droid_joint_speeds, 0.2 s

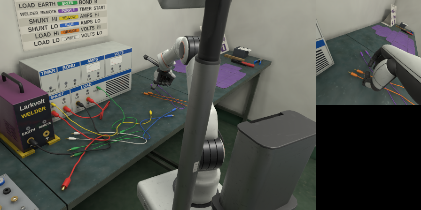R joints 16 31 88 -26 26 49, 792 -204 54, 24 21 -95, 64 -77 -1, 9, tips 24 45 155, 25 89 157, 9 62 105, -14 57 94, -31 55 84. Torso joints 410. Base. Camera -440 486 717, 75 -44 -49, -47 -88 8

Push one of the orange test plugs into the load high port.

[0.02, 0.13, 0.00, -0.07, -0.15, 0.14, 0.93, 0.000, 0.000, 0.000, 0.000, 0.000, 0.000, 0.000, 0.000, 0.000, 0.000, 0.000, 0.000, 0.000, 0.000, 0.000, 0.000, 0.000, 0.000, 0.00]
